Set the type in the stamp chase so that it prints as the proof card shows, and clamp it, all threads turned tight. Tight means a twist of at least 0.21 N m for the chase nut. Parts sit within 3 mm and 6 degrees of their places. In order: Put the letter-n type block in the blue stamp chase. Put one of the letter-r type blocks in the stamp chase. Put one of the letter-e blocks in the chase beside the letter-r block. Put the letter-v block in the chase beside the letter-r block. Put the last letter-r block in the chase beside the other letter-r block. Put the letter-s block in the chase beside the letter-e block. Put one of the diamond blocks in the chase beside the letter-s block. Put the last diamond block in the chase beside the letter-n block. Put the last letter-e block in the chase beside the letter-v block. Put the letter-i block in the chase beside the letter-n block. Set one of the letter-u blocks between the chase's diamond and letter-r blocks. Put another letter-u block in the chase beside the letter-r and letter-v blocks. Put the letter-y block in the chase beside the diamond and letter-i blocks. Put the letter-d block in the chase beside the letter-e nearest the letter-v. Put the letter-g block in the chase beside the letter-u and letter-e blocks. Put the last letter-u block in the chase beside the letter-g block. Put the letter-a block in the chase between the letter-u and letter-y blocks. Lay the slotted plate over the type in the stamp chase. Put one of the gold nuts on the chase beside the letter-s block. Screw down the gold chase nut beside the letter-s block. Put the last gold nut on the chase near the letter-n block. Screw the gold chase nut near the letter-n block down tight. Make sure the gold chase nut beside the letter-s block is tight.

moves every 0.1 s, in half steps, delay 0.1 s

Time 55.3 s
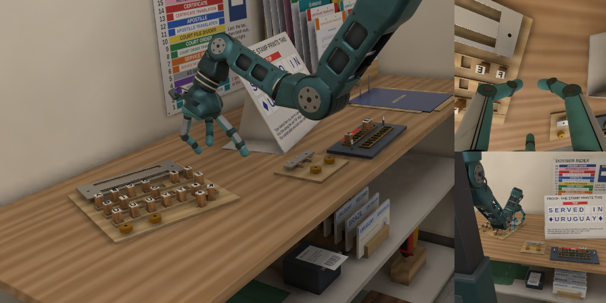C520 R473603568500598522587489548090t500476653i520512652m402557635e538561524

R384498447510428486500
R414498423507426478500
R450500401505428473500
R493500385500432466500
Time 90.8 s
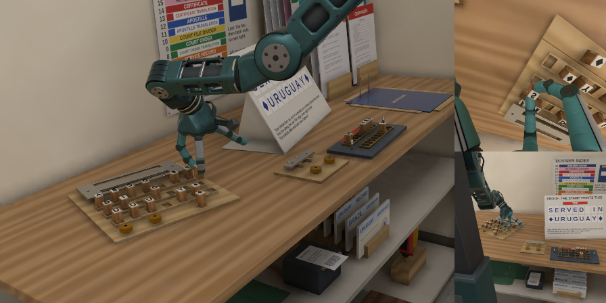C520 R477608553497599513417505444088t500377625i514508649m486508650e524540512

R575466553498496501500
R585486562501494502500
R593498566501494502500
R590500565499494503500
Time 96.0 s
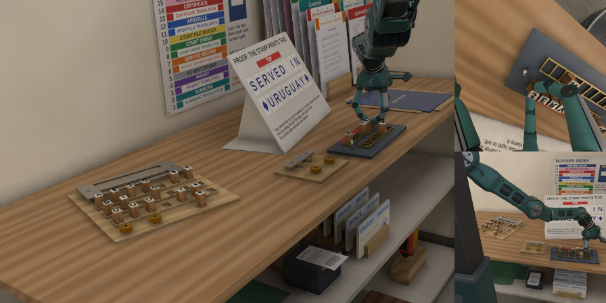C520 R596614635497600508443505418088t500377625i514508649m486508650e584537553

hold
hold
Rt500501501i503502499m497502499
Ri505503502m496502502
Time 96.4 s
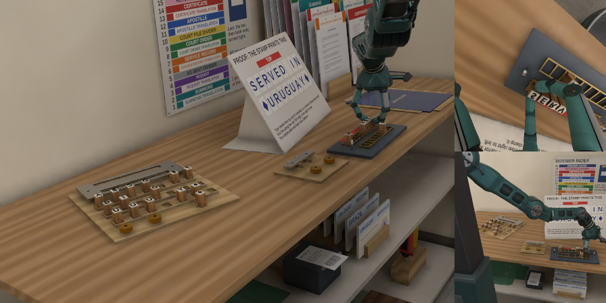C520 R596614635497600508443505418093t500376625i517510648m483510648e584537553

Ri502501502m498501502
Rt500499499i499500501m501500501
Ri499499501m501500501
Rm500500501
Rt500500501i500500501
Ri500500502m499500502
hold
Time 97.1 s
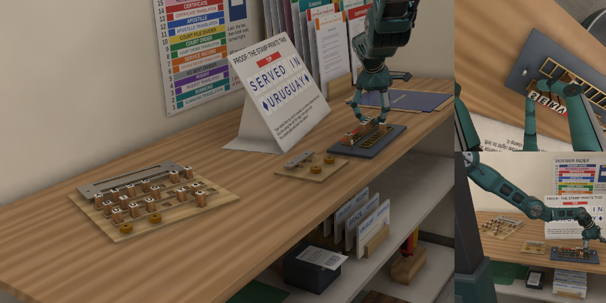C520 R596614635497600508443505418096t500377625i519511650m480511651e584537553

Ri501501501
R500490500i501501501e499486503
R500474500e499472503
R498462501e499460503
R499466498t500499499e498464501
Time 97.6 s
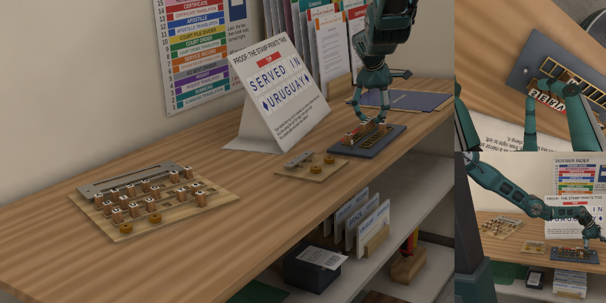C520 R596610635497600508443505418097t500377626i520512653m480512653e584532553

R499478498e498476501
Re500492500
Rt500501501
hold
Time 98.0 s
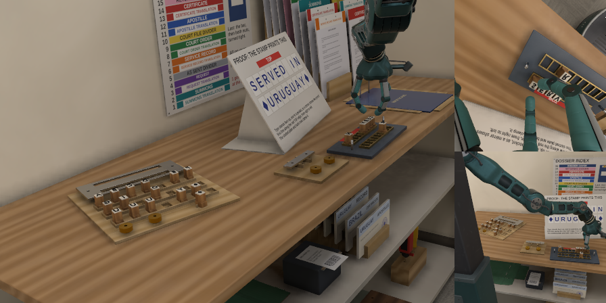C520 R596606635497600508444505418098t500376625i521512653m480512653e584529553

Rt500500501
R500498500t500499499
R496494495
R486488484
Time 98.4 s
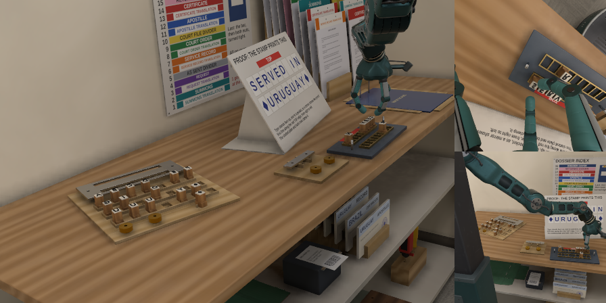C520 R595606635497600508443505418097t500377626i521512653m480512653e584529553

R463486463t500500501
R436486438
R418492417
R409496410t500499499
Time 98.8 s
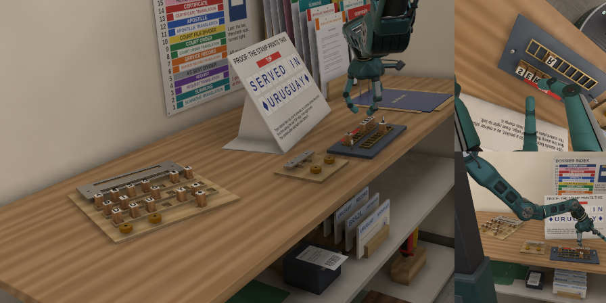C520 R586603626497600508443505418095t500379628i521512653m480512653e580539543

R408500408498502501500t500501500
R409500410
R411502409500502500500t500501501
R409502410500502500500t500501501
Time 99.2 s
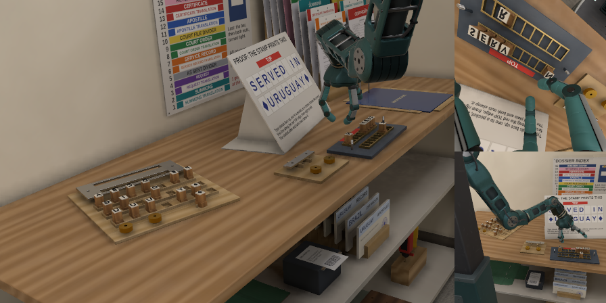C520 R567603608497600508443505418094t500382630i521512653m480512653e573549526

R408502408501504502500
R407500411503504503500t500499499
R407500411506504504500t500498498
R406500413509504507500
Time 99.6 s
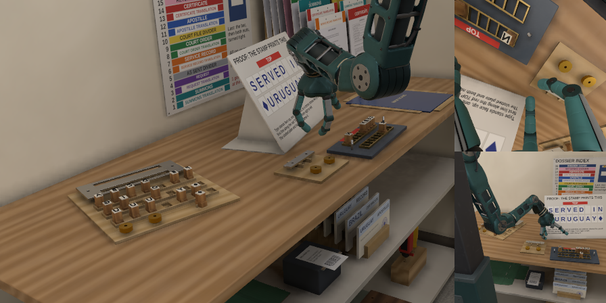C520 R547603589497599511441507420094t500382631i521512653m480512653e570553512

R406502413514504514500t500498498
R403502417518504521500t500498498
R402502421526504529500t500498498
R401502428531502538500t500498498
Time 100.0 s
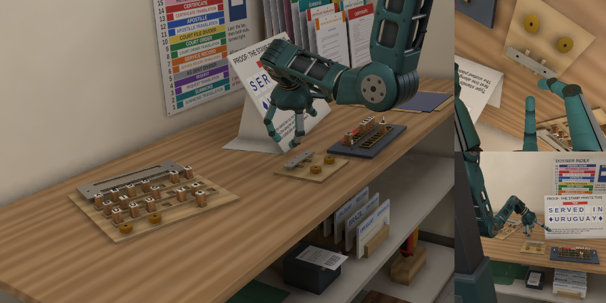C520 R524603571485595527436511424094t500381630i520512653m480512653e571556498

R400504433529502545500
R404502438527500550500t500498498
R404504438519498551500t500498498
R406504431509496546500t500498498
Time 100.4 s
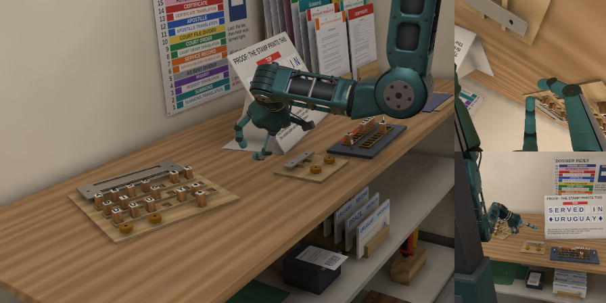C520 R506603559460580544433508426096t500379628i520512653m480512653e575557493

R409500421493498526500t500498498
R422500410473500497500
R436500409460502468500
R451500414456502446500t500500501
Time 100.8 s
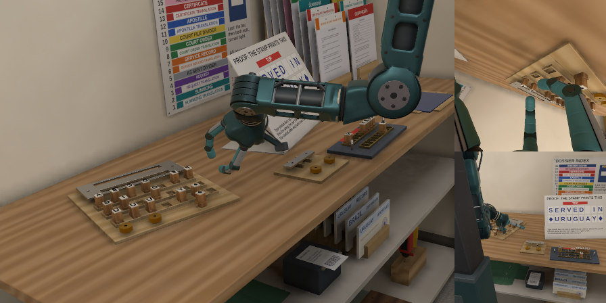C520 R488603543452579538432494427097t500376625i520512653m480512653e570556493

R461500423459502441500
R467504435469504445500
R473508450480504458500t500499499
R479510467488502473500t500501500
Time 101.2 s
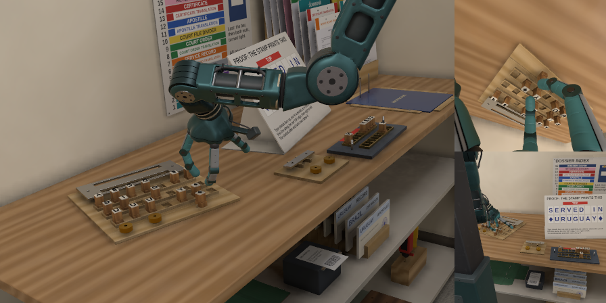C520 R480605527486598517429502430095t500379628i520512653m480512653e544549496

R487508481493500486500
Rt500499499
Rt500498498
hold
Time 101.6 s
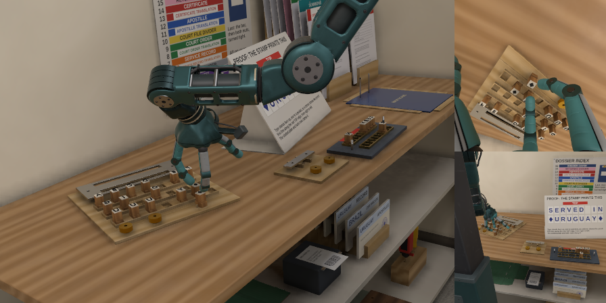C520 R478606524495599512429505430094t500381630i520512653m480512653e534543496

Rt500498498
R501506504t500498498
R503514509t500498498
R504522511t500498498
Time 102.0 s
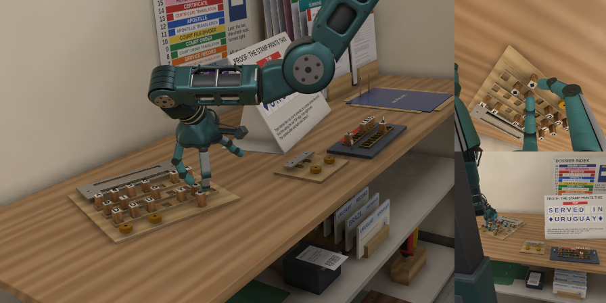C520 R478607524495599512429505430094t500381630i520512653m480512653e534543496

R502528506t500498498
R501526502t500498498
R500522500t500498498
R500516500
